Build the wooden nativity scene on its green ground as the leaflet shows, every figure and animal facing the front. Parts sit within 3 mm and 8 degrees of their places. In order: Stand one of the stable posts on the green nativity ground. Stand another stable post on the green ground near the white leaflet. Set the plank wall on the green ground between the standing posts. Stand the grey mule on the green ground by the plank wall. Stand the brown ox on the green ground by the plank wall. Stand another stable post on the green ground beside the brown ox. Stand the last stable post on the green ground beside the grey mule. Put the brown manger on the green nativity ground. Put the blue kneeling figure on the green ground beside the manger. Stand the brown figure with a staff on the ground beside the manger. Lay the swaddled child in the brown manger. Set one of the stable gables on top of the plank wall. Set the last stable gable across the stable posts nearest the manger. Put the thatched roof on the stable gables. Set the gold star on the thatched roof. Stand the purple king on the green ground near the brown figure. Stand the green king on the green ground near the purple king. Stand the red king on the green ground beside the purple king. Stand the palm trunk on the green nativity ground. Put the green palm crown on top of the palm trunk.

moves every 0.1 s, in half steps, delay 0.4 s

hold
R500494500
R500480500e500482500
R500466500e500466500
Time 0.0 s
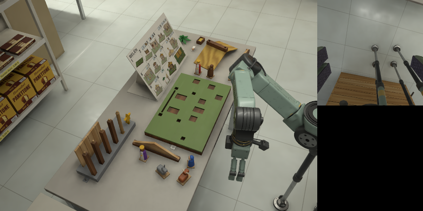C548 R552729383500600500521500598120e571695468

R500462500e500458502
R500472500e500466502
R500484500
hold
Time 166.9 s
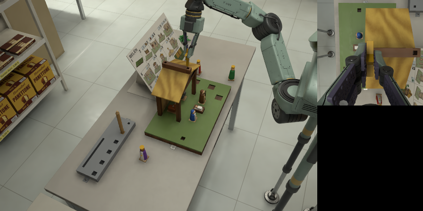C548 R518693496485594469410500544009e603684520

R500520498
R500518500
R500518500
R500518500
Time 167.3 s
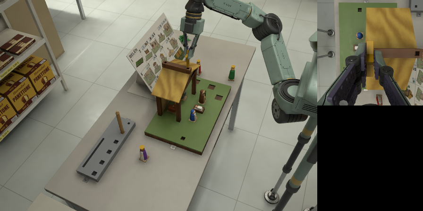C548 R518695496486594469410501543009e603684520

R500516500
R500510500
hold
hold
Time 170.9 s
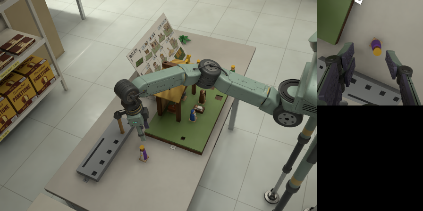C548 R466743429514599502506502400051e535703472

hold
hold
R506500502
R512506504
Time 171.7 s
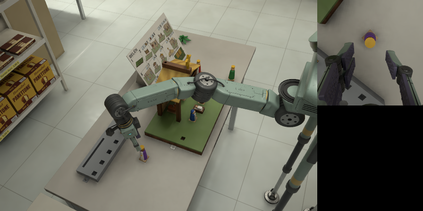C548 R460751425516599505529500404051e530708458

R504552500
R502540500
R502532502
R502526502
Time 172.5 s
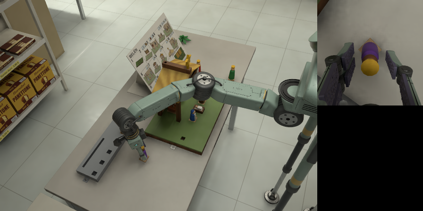C548 R463771426516599505528500404051e531717468

R500500500500500500460
R500500500500500500460
R500500500500500500460
R500500500500500500462
hold
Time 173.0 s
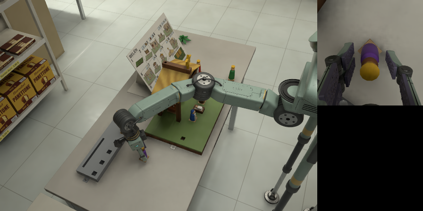C548 R463773426516599505528500404050e531718469

hold
hold
hold
hold
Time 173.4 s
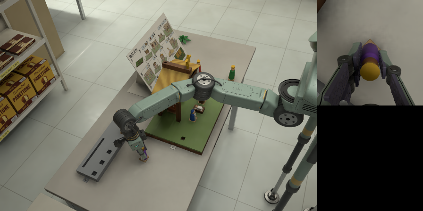C548 R463773426516599505528500404026e531718469

hold
hold
R502480500
R506458502500498500500
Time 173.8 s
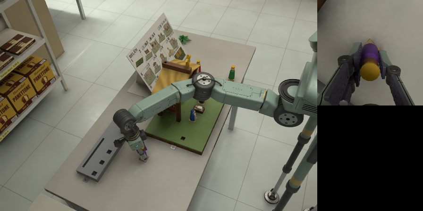C548 R463773426516599505528500404025e531718469

R522448509502492500500
R543448518502484500500
R569446532502476500500e538442567
R588448541504470500500e553436580
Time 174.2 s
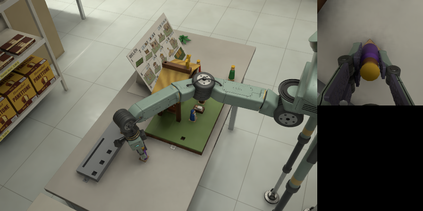C548 R463771426516599505528500404025e531717469

R600454548504468498500
R600460552502466496500
R598466558502466496500
R596468561502466496500
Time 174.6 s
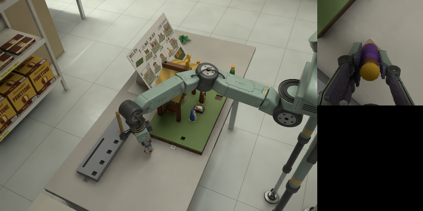C548 R472760430515599508539502408025e536708478

R598472564500464496500
R595476569498464496500
R591482571498466496500
R587486575498466496500
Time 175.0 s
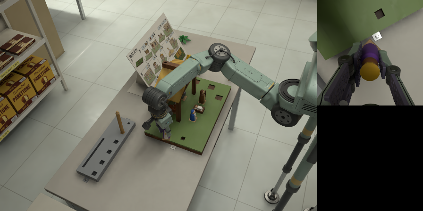C548 R493751441512598514560504420025e549699496

R585490579498466496500e606498560
R583496583498466496500e616496554
R583502587498464496500e624504550
R579506591498462496500e630508541
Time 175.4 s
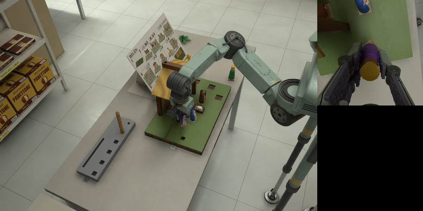C548 R513746455509598516579503439025e567698512

R571512593498462496500e629512529
R568518598498462496500e635516521
R558524600498462498500e628518509
R548528602500462498500e618520502
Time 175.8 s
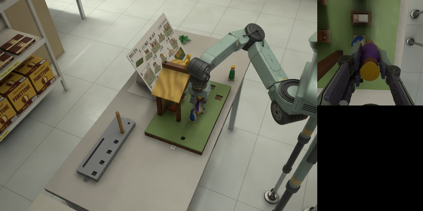C548 R531745472506598517592501461025e592698524

R536532603500462500500e602518492
R526538603500462500500e590520491
R516540601502464502500e566532494
R508540598502464502500e550548500
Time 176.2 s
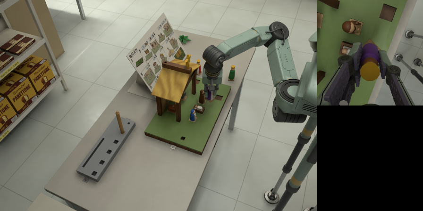C548 R546749493503599516599499489025e621702529

R501534580502470502500
R496526560502478502500
R497512532502488502500
hold
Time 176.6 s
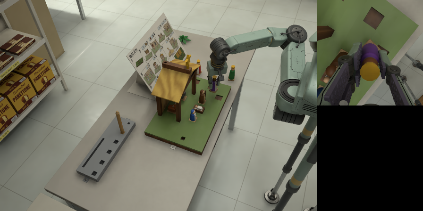C548 R552757515498599516599499516025e640707528

R498500500502500500500
hold
hold
R500508498
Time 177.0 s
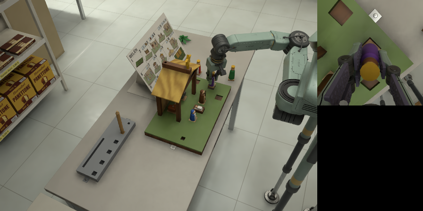C548 R552762528495599515595500532025e645715528

R500516498500502500500
R498518500
R498518500
R500516500
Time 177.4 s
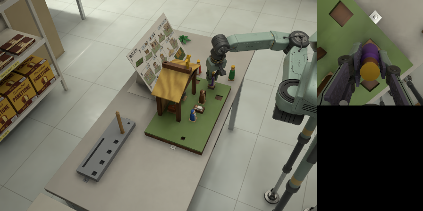C548 R552762529494598516595500533025e644714528

R500516500
R500508500
hold
hold
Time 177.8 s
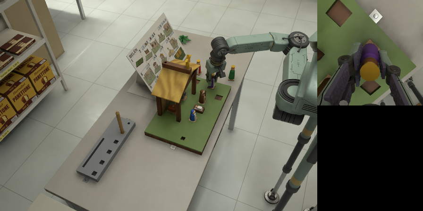C548 R552765528495598516595500532025e644716528

R500504500500500500517
hold
hold
hold
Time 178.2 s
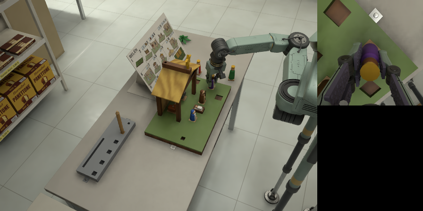C548 R552767528495598516595500532025e644717528

hold
hold
hold
hold
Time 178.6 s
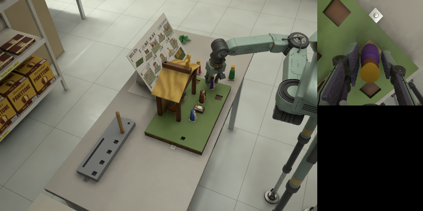C548 R552768528495599516595500532040e644717528

R500474498
R500448496500502500500
R502428496496508500500
R506424500494514500508
R516432507492520502500
R531452519490524502500
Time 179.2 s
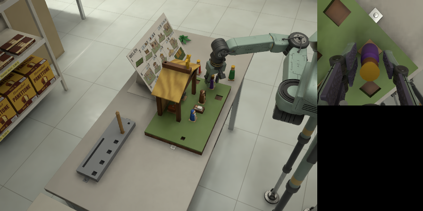C548 R552766528495598516595500532042e645716528

R555478538490528500500e551472472
R576496555488534498500e567474464
R590510565488540498500
R593520569488542496500
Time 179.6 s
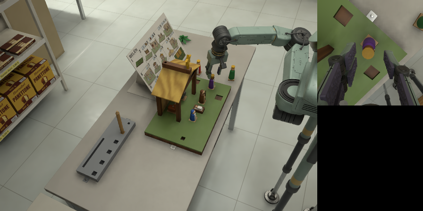C548 R554750528495599513597502522047e645709527

R576522557490536496500
R558520542492526496500
R531512523496514498500
hold
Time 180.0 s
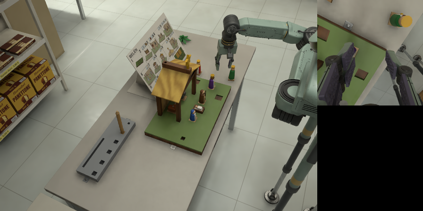C548 R569748539497600506600503497050e657706520

hold
hold
hold
R500524502
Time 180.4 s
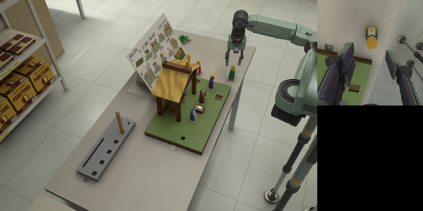C548 R581752548499600500598500478050e664709517

R502550506
R504564508
R504564508
R502554506
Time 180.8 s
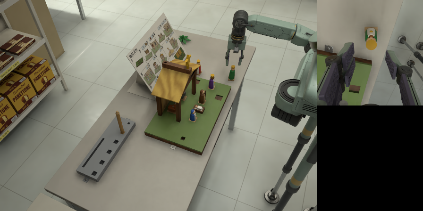C548 R581752548500600500597500477050e664709517

R502540504
R502532502
R502528500
R500516500
